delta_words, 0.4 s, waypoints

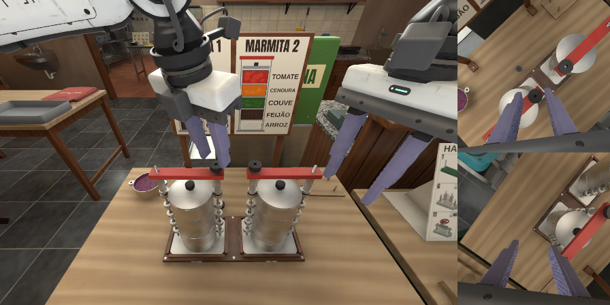R 199 213 200, -4 100 -2, -50 0 87, 55. L -29 218 275, 14 97 20, 82 0 -58, 39. Base. Head 0 37. Camera 547, 0 61 80, 100 0 0

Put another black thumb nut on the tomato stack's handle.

R left 73 up 30 away 63 tipnear 1 tipleft 3 L left 32 up 16 away 32 tipnear 3 ccw 19 tipleft 2 open 16 B500500500
